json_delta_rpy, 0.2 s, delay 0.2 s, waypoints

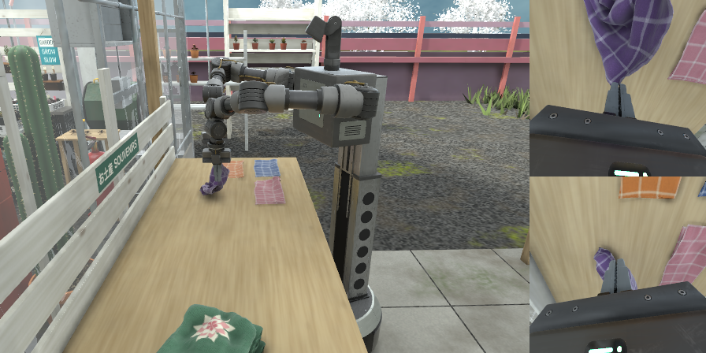R 479 -259 943, 0 6 -100, -100 3 0, 2. L 520 -52 922, 0 0 -100, -94 35 0, 2. Base. Camera 854 1376 1486, -33 -87 -36, -94 35 0

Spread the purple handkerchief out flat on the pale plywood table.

{"right": {"position": {"x": 27.9, "y": 26.1, "z": 28.3}, "rotation": {"roll": 2.5, "pitch": -1.4, "yaw": -1.4}, "grip": 0.00}, "left": {"position": {"x": 18.0, "y": 33.5, "z": 37.3}, "rotation": {"roll": 0.1, "pitch": 0.0, "yaw": 0.8}, "grip": 0.00}}
